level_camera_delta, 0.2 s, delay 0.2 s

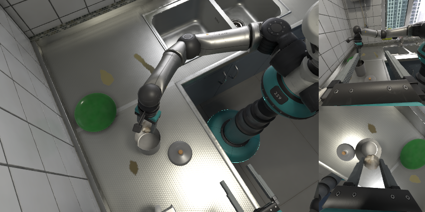R -48 833 233, -9 98 -15, -87 -1 49, 45. L 221 662 41, -49 7 87, 87 1 49, 80. Camera 1831, 0 93 36, 100 0 0

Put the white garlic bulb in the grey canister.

R502519470516496490490 L500500500
